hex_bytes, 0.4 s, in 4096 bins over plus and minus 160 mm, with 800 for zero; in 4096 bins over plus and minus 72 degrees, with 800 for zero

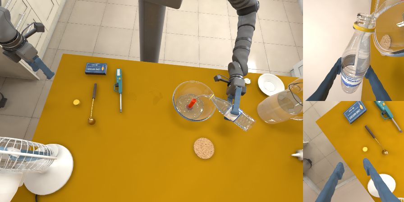R -409 599 371, 0 100 0, 88 0 -48, 56. L 380 686 228, -31 -3 -95, 6 100 -5, 55. Camera 1585, 4 92 38, 100 -5 0

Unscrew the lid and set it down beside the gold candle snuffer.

8008008008008008008BB7FC7E3801808800819963
